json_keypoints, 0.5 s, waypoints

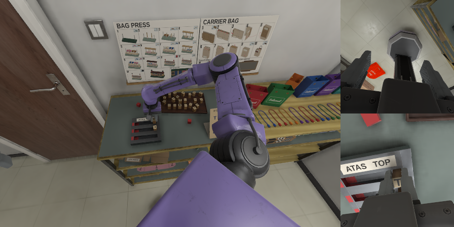R 495 -322 61, 1 0 -100, -62 -78 0, 17. L 427 176 406, 0 0 -100, 0 -100 0, 94. Head -46 51. Camera 103 -55 686, 44 -45 -78, -72 -69 0
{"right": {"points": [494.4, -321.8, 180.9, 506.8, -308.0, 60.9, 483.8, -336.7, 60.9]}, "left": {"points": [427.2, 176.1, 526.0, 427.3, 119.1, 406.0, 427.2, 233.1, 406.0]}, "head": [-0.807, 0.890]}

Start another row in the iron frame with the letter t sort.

{"right": {"points": [493.7, -323.2, 170.4, 500.5, -315.9, 50.4, 488.0, -331.5, 50.4]}, "left": {"points": [427.1, 176.3, 526.0, 427.3, 119.3, 406.0, 427.0, 233.3, 406.0]}}
